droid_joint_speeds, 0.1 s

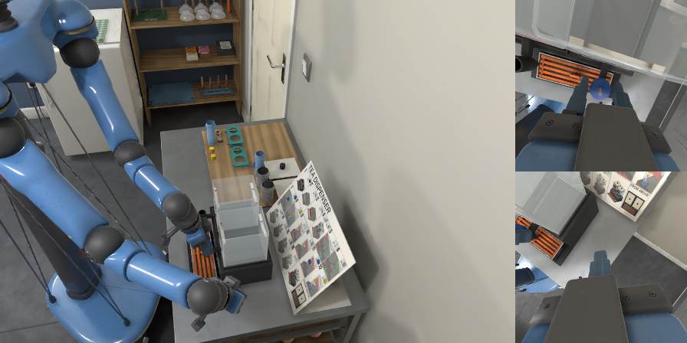R joints 23 45 60 35 -101 -80, 684 -333 199, 24 52 -82, 91 -42 0, 0. L joints -45 42 64 -18 -99 68, 556 -164 162, 28 15 -95, 45 -89 -1, 44. Torso joints 710. Base. Camera 785 -861 1194, -8 71 -70, 99 14 3

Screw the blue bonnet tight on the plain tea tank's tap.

[0.00, 0.00, -0.01, 0.00, 0.01, 0.00, 1.00, 0.00, 0.49, -0.93, -0.04, -0.11, 1.65, 0.53, 0.000, 0.000, 0.000, 0.00]
